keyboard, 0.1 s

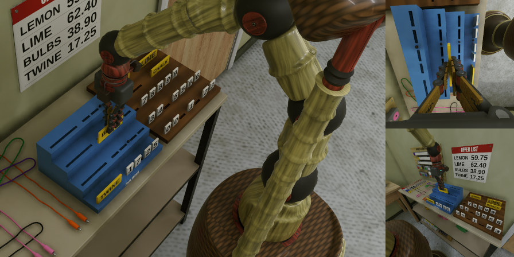R -35 1142 948, 0 100 1, 82 0 -57, 5. Camera 1302, 13 76 64, 99 -17 0

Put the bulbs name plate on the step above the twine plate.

> a6 f10 s21 x5
